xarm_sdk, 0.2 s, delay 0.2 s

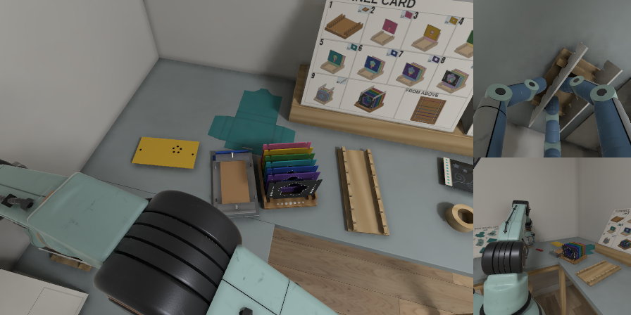R 528 320 33, 1 0 -100, -64 77 0, 18, tips 0 -17 147, 14 9 146, -15 9 147. Base. Camera 168 127 638, 45 -32 -83, -58 -81 0
arm.set_servo_cartesian([527.9, 320.3, 33.3, -179.9, 0.4, -140.5])
arm.set_gripper_position(109)
arm.move_thumb(0.0, -17.0, 146.6)
arm.move_index(14.2, 9.0, 146.4)
arm.move_middle(-15.0, 9.0, 146.9)
base.move(0.0, 0.0, 0.0)

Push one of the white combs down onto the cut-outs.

arm.set_servo_cartesian([534.3, 312.2, 33.9, -179.9, 0.4, -140.5])
arm.set_gripper_position(108)
arm.move_thumb(0.0, -17.1, 146.6)
arm.move_index(14.3, 8.9, 146.3)
arm.move_middle(-15.1, 8.9, 147.0)
